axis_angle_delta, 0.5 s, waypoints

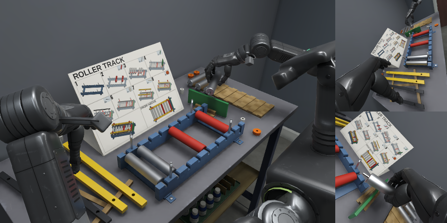R 573 -277 143, 21 7 -97, 87 43 22, 28, tips 15 24 125, 21 68 126, 4 68 126, -13 67 121, -28 63 110. L 447 392 284, 11 -13 -99, -63 76 -17, 96, tips 15 12 123, 21 -106 124, 4 -106 125, -13 -107 122, -28 -104 102. Base. Camera 1 607 693, 57 -60 -56, -72 -70 2

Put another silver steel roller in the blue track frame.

right position: -4.9 19.3 4.1; rotation: -0.06 0.07 1.00 32.7; gripper: 1.3; thumb: 0.1 2.2 -0.6; index: -0.1 -1.3 -0.3; middle: 0.0 -0.6 -0.2; ring: 0.1 -0.2 0.0; little: 0.0 0.0 0.0
left position: 0.0 0.1 0.0; rotation: -0.02 -1.00 -0.01 0.1
base: 0.0 0.0 0.0
